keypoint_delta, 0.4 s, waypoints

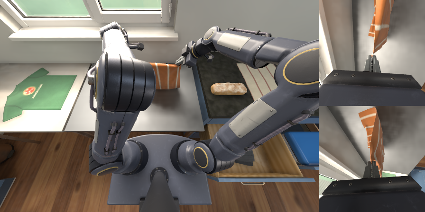R 109 425 509, -49 79 36, -16 32 -93, 2. L -168 423 508, 0 90 44, 0 44 -90, 2. Base. Head 0 62. Camera 1102, 0 88 47, 100 0 0

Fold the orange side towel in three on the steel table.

R498544456504509488505510479 L501544458499504484499511477 B500500500 E500500
